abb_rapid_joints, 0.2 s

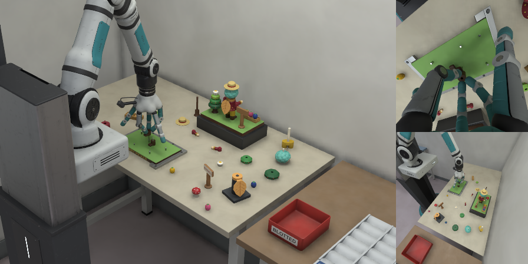R joints -18 28 125 0 27 12, 460 129 74, 0 0 -100, 99 10 0, 13, tips 0 -14 145, 98 -32 141, 9 12 145, -9 12 146, -98 -32 141. Torso joints 710. Base. Camera -803 -1252 1176, 64 57 -51, 67 -74 2
MoveAbsJ [-17.8,28.3,124.7,-0.1,27.2,12.0], vmax, fine, tool0;
g_MoveTo 13.5;
Set_thumb [0.0,-14.5,145.2];
Set_index [98.1,-31.8,141.3];
Set_middle [8.7,11.9,145.5];
Set_ring [-8.8,12.1,145.5];
Set_little [-98.1,-31.8,141.3];
Set_torso [709.6];
Set_base [0.0,0.0,0.0];

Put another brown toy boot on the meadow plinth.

MoveAbsJ [-17.8,28.6,124.7,-0.1,26.9,12.0], vmax, fine, tool0;
g_MoveTo 0.3;
Set_thumb [0.0,-7.9,141.0];
Set_index [99.4,-32.3,140.7];
Set_middle [5.3,6.4,142.2];
Set_ring [-5.3,7.6,142.1];
Set_little [-99.4,-32.3,140.7];
Set_base [0.0,0.1,0.0];
